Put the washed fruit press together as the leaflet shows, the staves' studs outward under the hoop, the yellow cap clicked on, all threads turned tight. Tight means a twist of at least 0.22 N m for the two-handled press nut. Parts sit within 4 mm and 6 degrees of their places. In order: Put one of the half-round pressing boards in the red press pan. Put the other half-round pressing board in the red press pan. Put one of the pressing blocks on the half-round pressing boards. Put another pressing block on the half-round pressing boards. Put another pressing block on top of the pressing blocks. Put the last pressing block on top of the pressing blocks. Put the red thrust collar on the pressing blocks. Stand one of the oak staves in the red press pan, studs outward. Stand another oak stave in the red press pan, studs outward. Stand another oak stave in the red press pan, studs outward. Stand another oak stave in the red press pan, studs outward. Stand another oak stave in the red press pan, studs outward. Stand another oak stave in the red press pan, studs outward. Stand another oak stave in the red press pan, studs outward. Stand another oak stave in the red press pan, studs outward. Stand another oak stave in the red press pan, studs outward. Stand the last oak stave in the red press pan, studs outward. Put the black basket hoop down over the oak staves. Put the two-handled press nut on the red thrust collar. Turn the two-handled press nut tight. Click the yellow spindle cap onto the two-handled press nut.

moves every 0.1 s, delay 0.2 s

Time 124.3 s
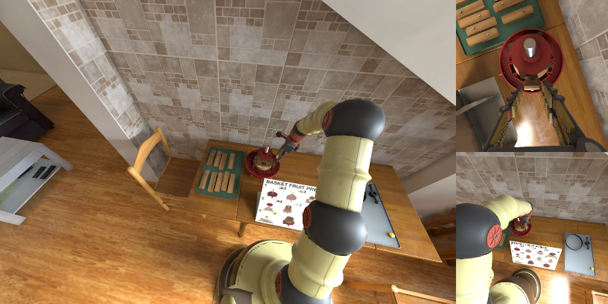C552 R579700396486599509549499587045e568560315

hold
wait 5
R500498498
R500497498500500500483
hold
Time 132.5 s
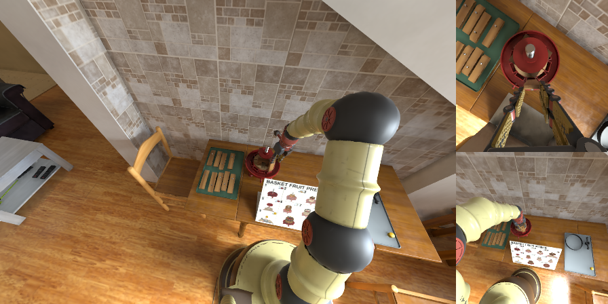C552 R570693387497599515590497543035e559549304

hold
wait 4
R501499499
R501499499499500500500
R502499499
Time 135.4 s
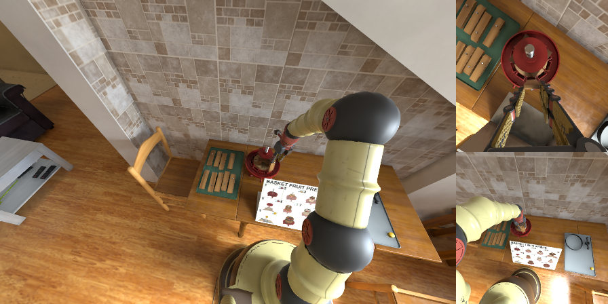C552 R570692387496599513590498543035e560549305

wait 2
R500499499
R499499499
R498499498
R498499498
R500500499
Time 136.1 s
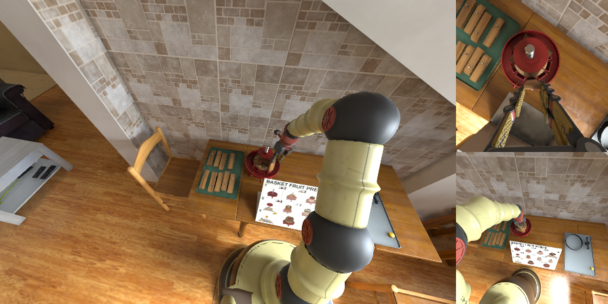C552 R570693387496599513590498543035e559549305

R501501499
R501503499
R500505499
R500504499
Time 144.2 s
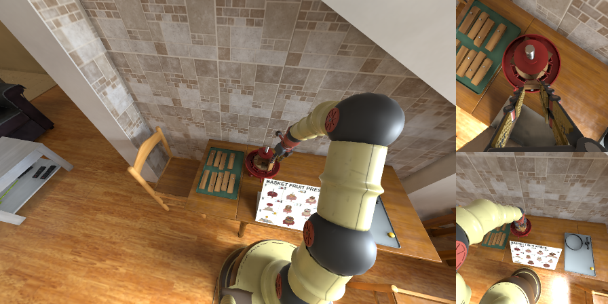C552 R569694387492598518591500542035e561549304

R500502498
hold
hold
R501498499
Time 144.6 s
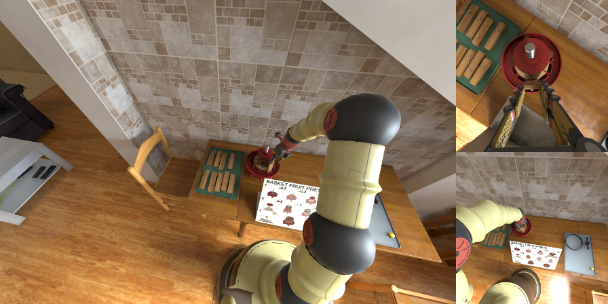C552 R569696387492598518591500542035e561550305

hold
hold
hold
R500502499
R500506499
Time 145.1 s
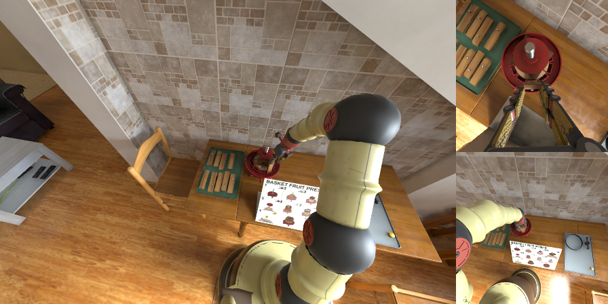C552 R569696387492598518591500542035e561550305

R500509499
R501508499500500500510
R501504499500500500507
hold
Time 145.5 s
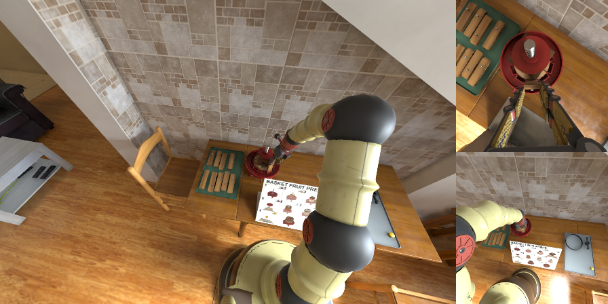C552 R569699387492598518591500542035e561552307

hold
hold
hold
hold
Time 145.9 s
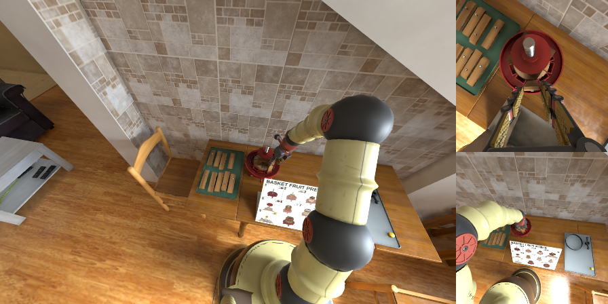C552 R569700387492598518591500542042e561552308

hold
hold
Re500499506
hold
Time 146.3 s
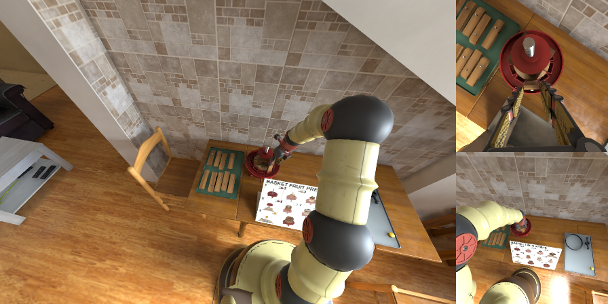C552 R569700387492598518591500542042e561552308

R500497498
R501492497
R501485496
R500478495501498500500
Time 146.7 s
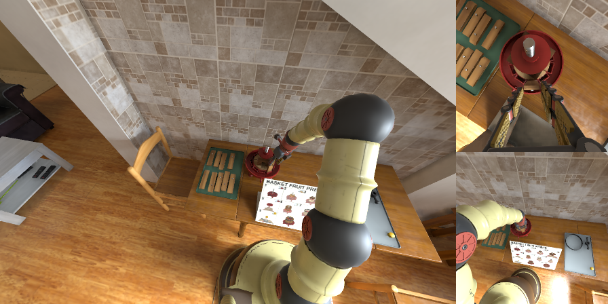C552 R569700387492598518591500542042e561552308

R494478492501493498500
R486482490501487496500
R473487488501479495500
R460492486501470493500
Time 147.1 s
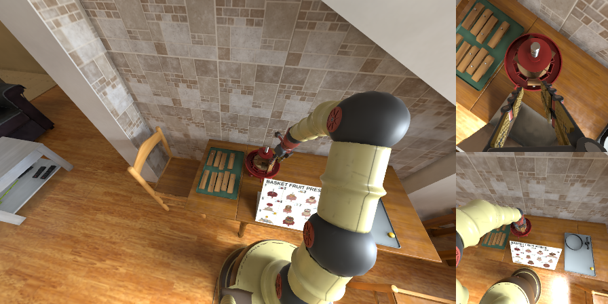C552 R568692385493598519588497548042e560547302

R451499484502465493500
R446505483501463493500
R446511485500462493500
R445517487499462494500
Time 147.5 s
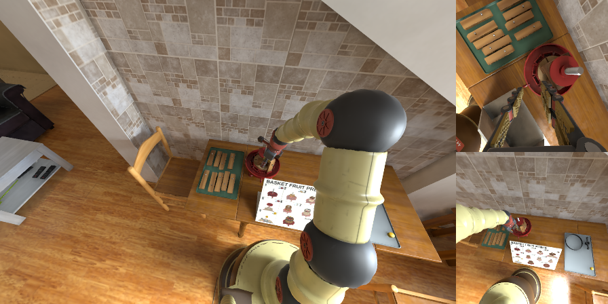C552 R550690379495598518556488582042e552543297

R446523490499462494500
R447527492500462494500
R448529493500463495500
R450532494499463495500
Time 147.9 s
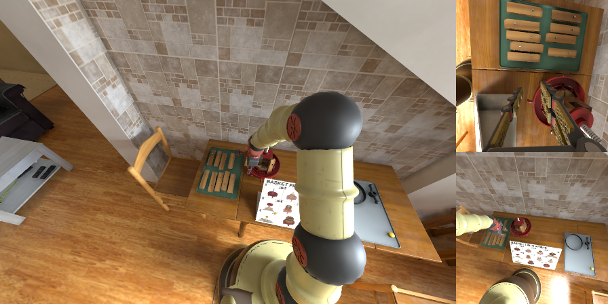C552 R526699374497599515501485599042e540546300

R451534496499463494500
R451535497500463494500
R450535498500463495500
R451535499500463495500
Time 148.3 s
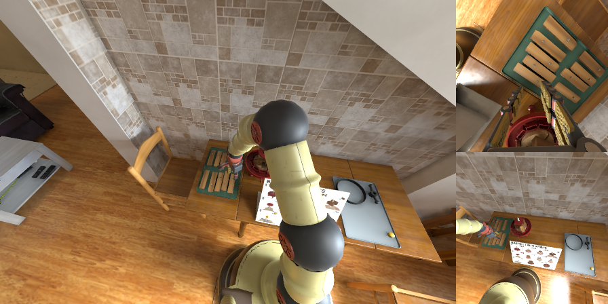C552 R504713372499599512447489584042e526555308

R452534500501463495500
R454531500501464495500
R462524500501471496500
R474515500501480498500
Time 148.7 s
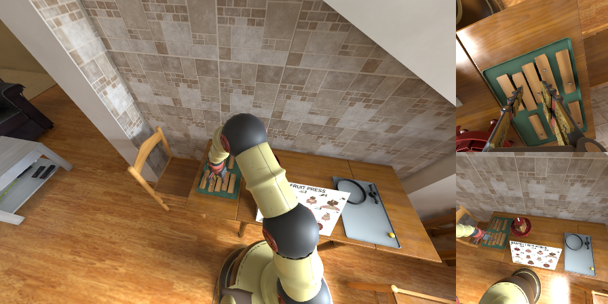C552 R482729372502599512409497542042e510569314

R486507499501489499500
R496502499501496500500
hold
R501498500500500501500
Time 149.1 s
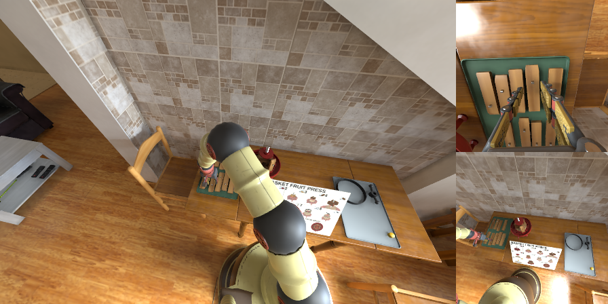C552 R472735372503599514402501517042e501577316

hold
hold
hold
R501498498
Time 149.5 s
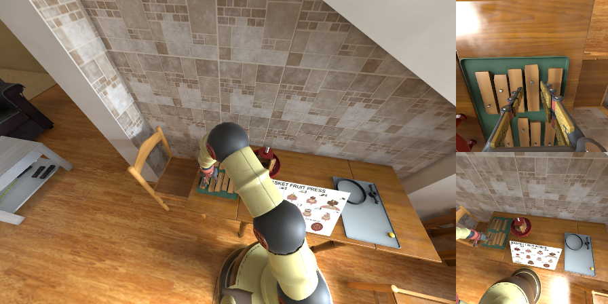C552 R472735373503599514401500517042e500577316

hold
R502497498
hold
hold
hold
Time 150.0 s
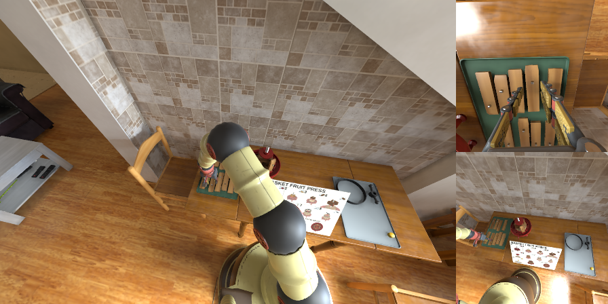C552 R472735372503599514401500517042e500577316

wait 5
R501498500
hold
hold
hold
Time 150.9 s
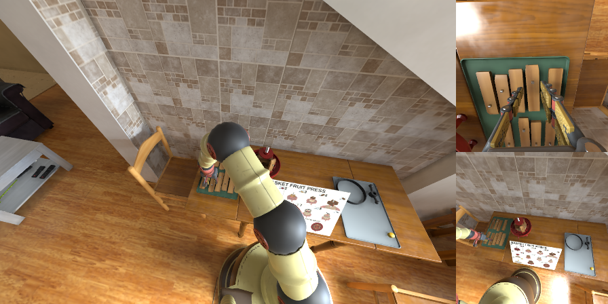C552 R472735372503599514401500517042e500576316

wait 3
R500501498497500500474
R499503497494500501500
R499506496491499502500
R499508495491499502500
R499509497494500502500
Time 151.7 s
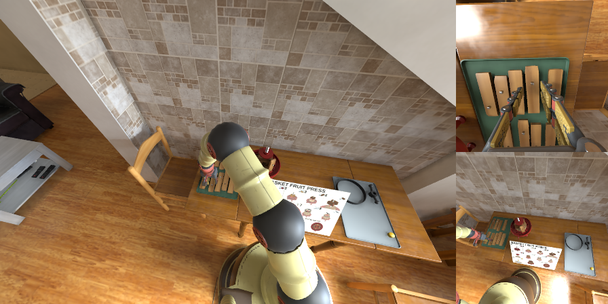C552 R472736372502600509401501517042e500578318

R500509497
R501506498
R501503498
R499501500
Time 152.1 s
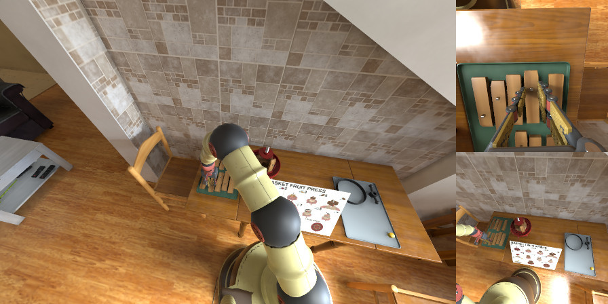C552 R471741371500600500401500516023e501582321

R498499500
R495498500
R494498500
R495498500
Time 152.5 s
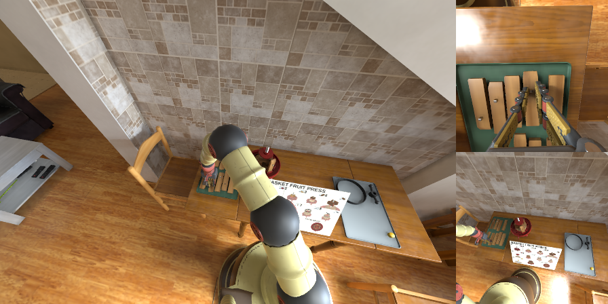C552 R471742371500600500401500516016e500584322

R497498500
R499496500
R500494499
R501492499
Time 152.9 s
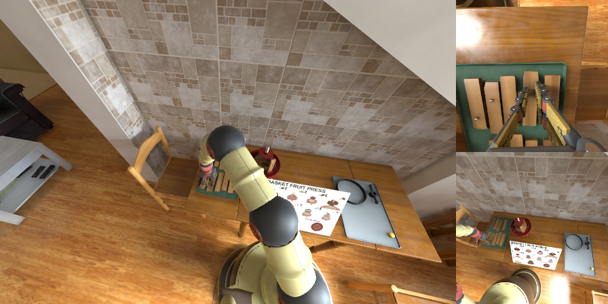C552 R469742371500600500401500516016e499584321

R501491499
R501491500
R500493499
R500496499
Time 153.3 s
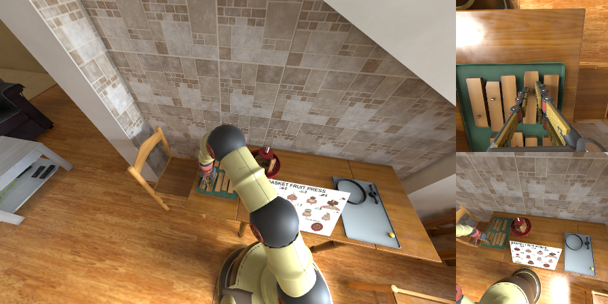C552 R468740371500600500401500516016e499583321

hold
R501498499
hold
R501497499500500500526
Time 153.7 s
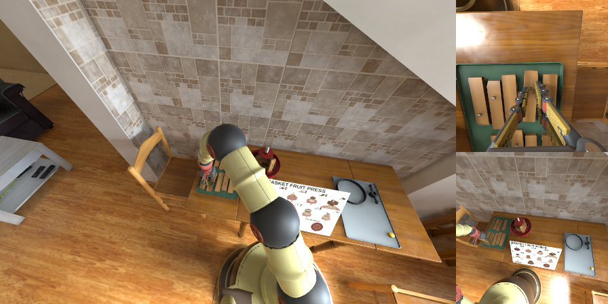C552 R468738371500600500401500516016e500582320

R501496500502502500500
R502494500504504500500
R504492500507505499500
R504492500508506498500
R503493500507504498500
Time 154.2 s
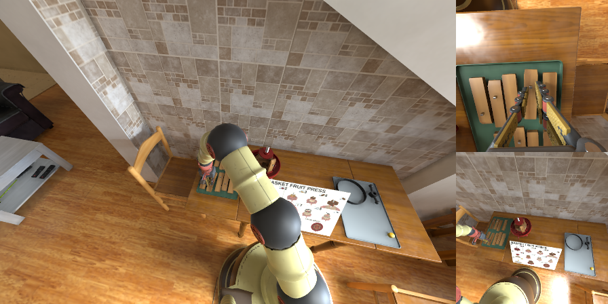C552 R469737371500600504402500520019e500580319

R502496499505502498500
R501497500
R502498499
hold
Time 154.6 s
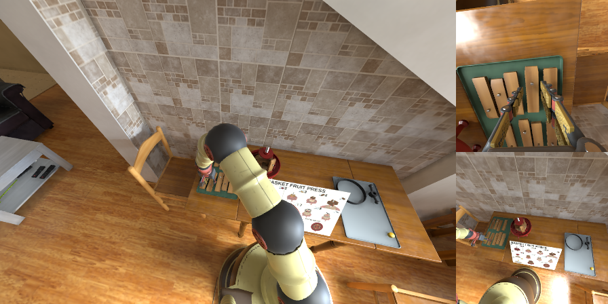C552 R469735372503599513403500525042e499577316

hold
hold
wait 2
R501500499
R501503499
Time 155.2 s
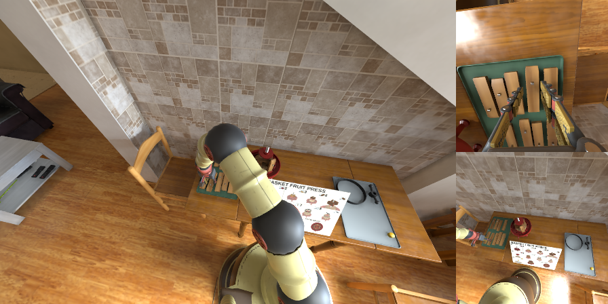C552 R470735372504599513403500525042e499577316

R501508498
R501511498
R500513499
R500512499
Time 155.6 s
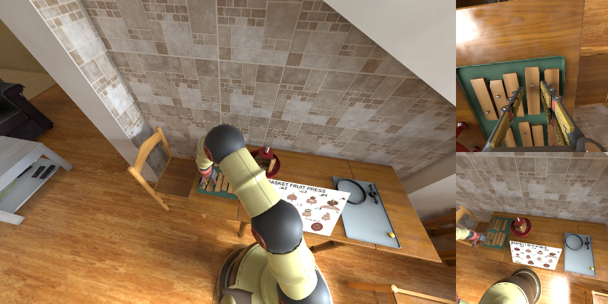C552 R470738372504599513403500525042e498579316

R501509499
R501504499
R501500499
hold
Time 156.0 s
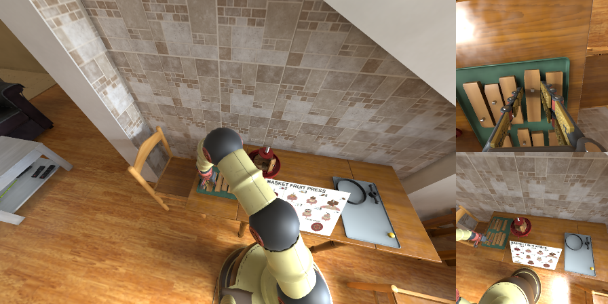C552 R470744372504599513403500525042e497583318

hold
R500498499500500500486
hold
hold
hold
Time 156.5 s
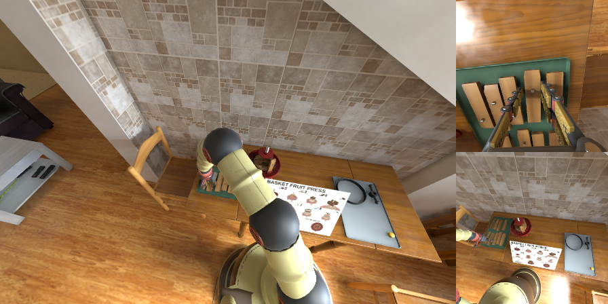C552 R470744372504599513403500525042e497584319

hold
hold
hold
hold
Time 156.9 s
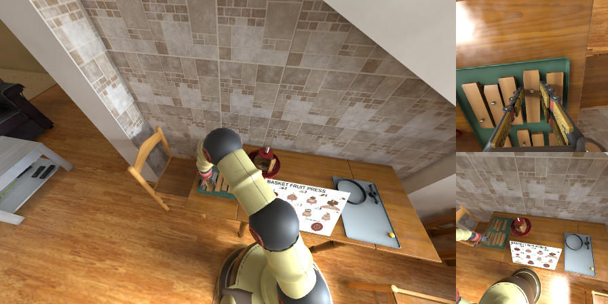C552 R470744372504599513403500525036e497584318

hold
R501498499501500500490
hold
hold
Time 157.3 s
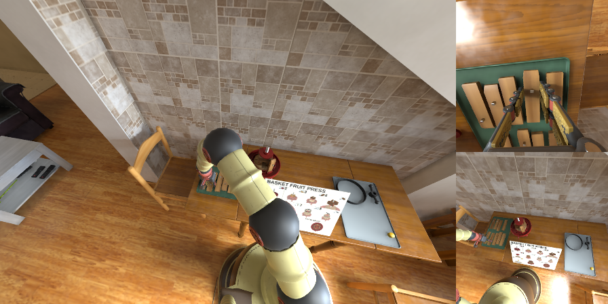C552 R470744372504599513403500525035e497584318

Re496503508
hold
hold
R501499499500500500500
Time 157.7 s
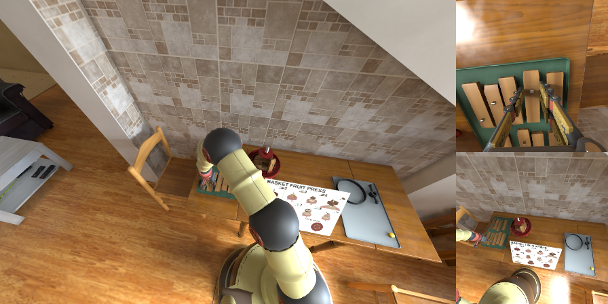C552 R470744372504599514403500525035e496584319

hold
hold
R501493499500499500500
R502487499499498499500
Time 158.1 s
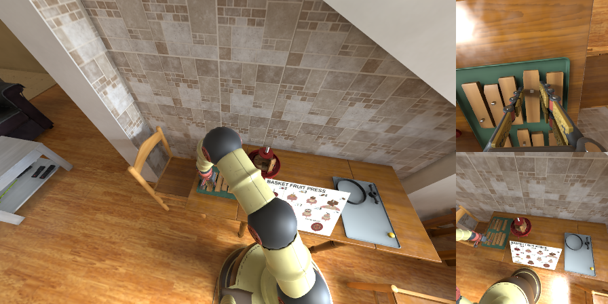C552 R470744372504599513403500525035e496584319

R503479501496492494500
R507474502492486489500
R513472507487478483500
R520472511483473479500
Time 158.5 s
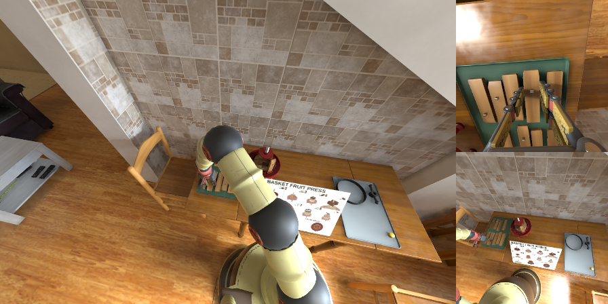C552 R470739372506599511402504520035e497581318

R527470518480471477500
R533466522479470476500
R538464525478470477500
R540463526478471477500
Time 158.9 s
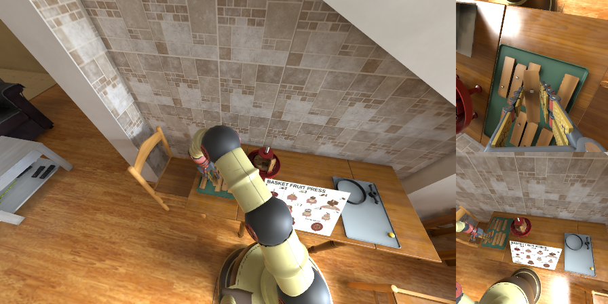C552 R478728377533594495407531479035e495584321

R540464526478471477500
R539467526478471476500
R540471524478471475500
R542475522478472474500
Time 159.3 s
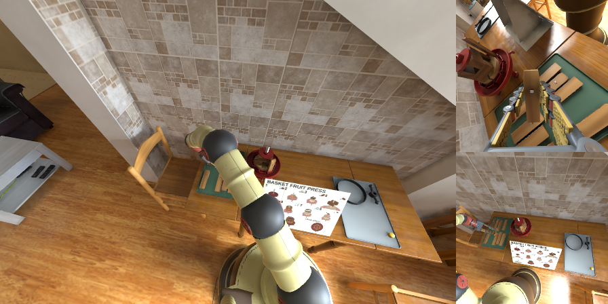C552 R495713388565575489440541432035e494594326

R546480519477474473500
R548485516477477472500
R549491513480482474500
R547496510484487479500
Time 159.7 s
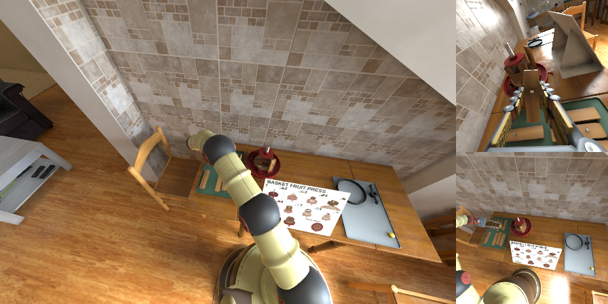C552 R513703398590544500487526404035e493603330

R539499507490493486500
R531501503495497493500
R520501501
R513500500500499499500
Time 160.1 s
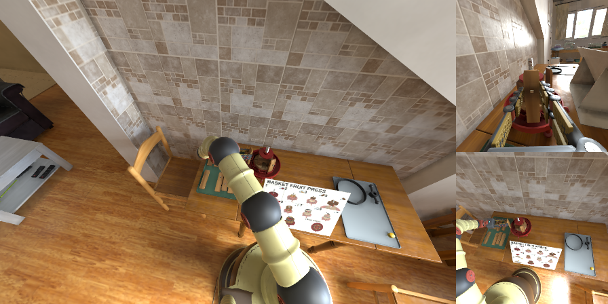C552 R532701403598516511511502401035e497610334

hold
R502499499
hold
hold
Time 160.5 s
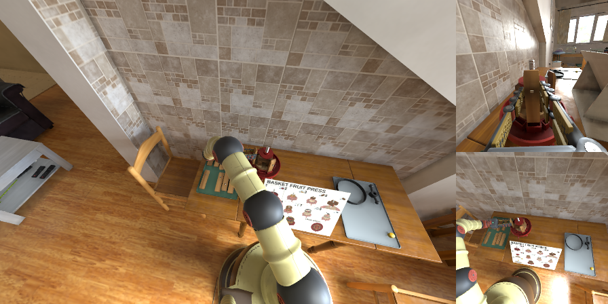C552 R537702404598514512512500401035e500611336

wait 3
R502500499
R502502498
R502502498
R502502498
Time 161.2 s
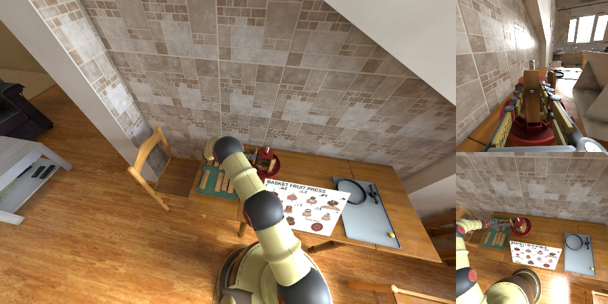C552 R538702404598514512512501401035e500611336

R502501499
R502501499
R501502499
R501504499
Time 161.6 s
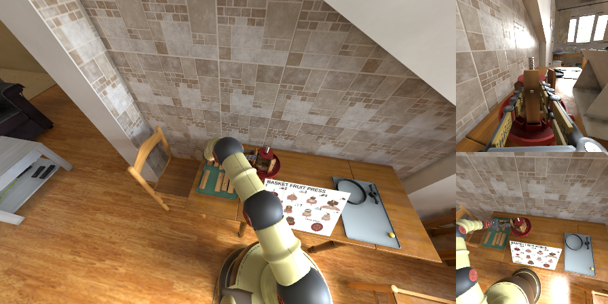C552 R538704404598514512512500401035e500612336

R501504499
R501502498
R502501499
hold
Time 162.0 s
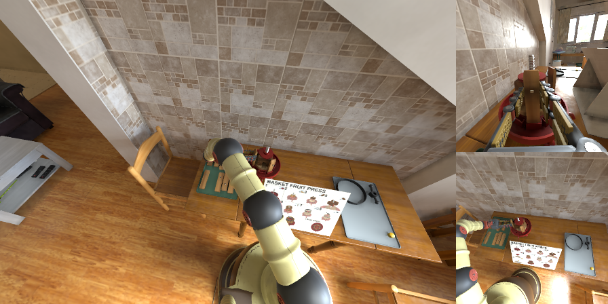C552 R538706404598514512512500401035e500614337

hold
hold
R501502499
R501506499
R501508499
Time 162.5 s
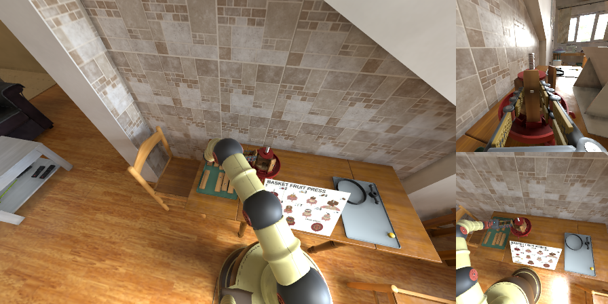C552 R538707404598514512512500401035e500614336

R502507499500500500510
R502504498
hold
hold
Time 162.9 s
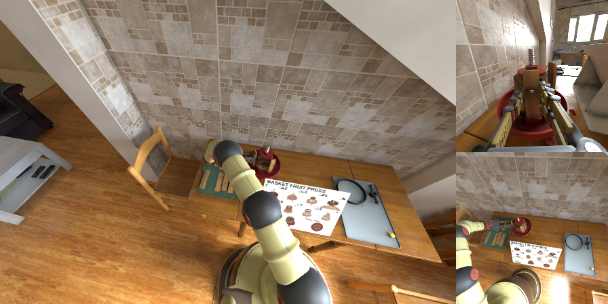C552 R538710404598514512512500401035e500617337

hold
hold
hold
hold
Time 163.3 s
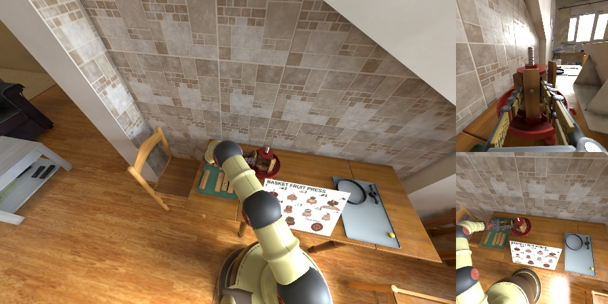C552 R538711404598514512512500401045e500618337

hold
hold
hold
hold
